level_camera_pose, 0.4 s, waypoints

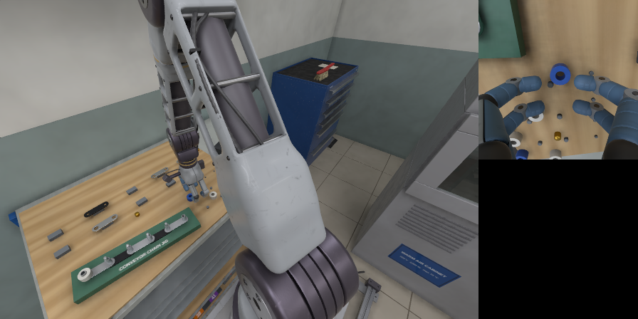R -168 569 479, 0 100 0, -61 0 80, 38, tips 18 -27 131, 18 27 131, -18 27 130, -18 -27 130. Base. Camera 604, 0 65 76, 100 0 0
R458642370500600500439500580038t500500500i500500500m500500500r500500500 B500500500

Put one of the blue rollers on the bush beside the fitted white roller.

R457646370500600500441500581035t500503500i500498500m500498500r500502500 B500501500
